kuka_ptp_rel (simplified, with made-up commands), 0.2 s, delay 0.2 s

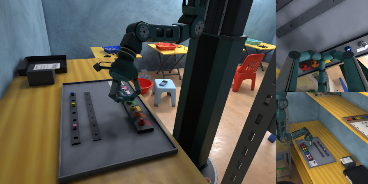R joints -3 -8 103 14 -57 157, 399 39 63, 1 0 -100, -93 -37 -1, 6, tips 0 -11 137, 10 6 137, -10 6 136. Torso joints 794. Base. Camera 671 536 394, -50 -74 -46, -84 54 5

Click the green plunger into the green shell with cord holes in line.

PTP_REL {A1 0.32, A2 -0.92, A3 0.64, A4 0.28, A5 0.20, A6 -0.46}
GRIP(7.2)
